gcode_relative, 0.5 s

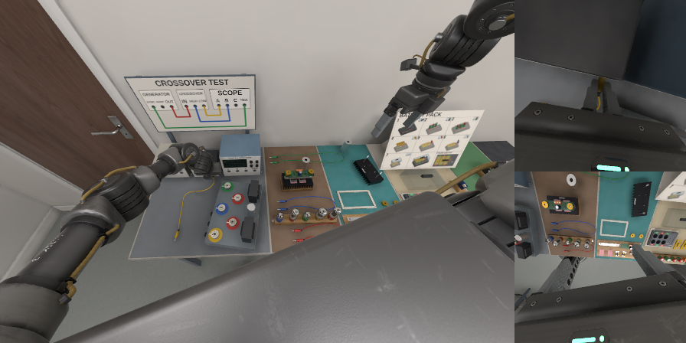R 349 -529 1284, 0 0 -100, 0 -100 0, 110. L 646 18 906, 34 -11 -94, -30 -95 0, 10. Base. Camera 119 -25 1620, 54 -20 -82, -34 -94 0

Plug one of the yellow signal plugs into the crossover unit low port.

T1 G91 G1 X1.1 Y0.8 Z0.2
T2 G91 G1 X-2.1 Y1.9 Z-0.1 A0.1 B0.0 C0.1 S0.0
